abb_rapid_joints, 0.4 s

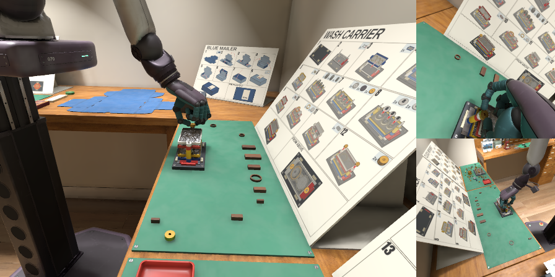R joints 15 52 21 120 19 -27 -33, 503 55 951, 0 0 -100, 99 12 0, 1, tips 11 35 107, 25 57 109, 7 44 72, -10 41 65, -22 40 58. Torso joints 855. Base. Camera 690 -547 1186, -21 89 -39, 97 24 3
MoveAbsJ [14.9,51.5,21.3,119.8,18.6,-27.4,-32.9], vmax, fine, tool0;
g_MoveTo 1.3;
Set_thumb [10.9,34.7,106.7];
Set_index [25.3,57.5,109.2];
Set_middle [6.6,44.4,72.3];
Set_ring [-9.8,40.8,64.6];
Set_little [-21.7,39.6,58.0];
Set_torso [855.4];
Set_base [0.0,0.0,0.0];

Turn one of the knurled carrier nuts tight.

MoveAbsJ [14.8,51.7,21.3,119.7,18.6,-27.5,-32.9], vmax, fine, tool0;
g_MoveTo 0.0;
Set_thumb [18.9,38.3,104.2];
Set_index [19.7,53.7,106.3];
Set_middle [6.6,44.4,72.4];
Set_ring [-9.8,40.8,63.8];
Set_little [-21.5,39.6,58.0];
Set_base [-0.2,0.0,0.0];
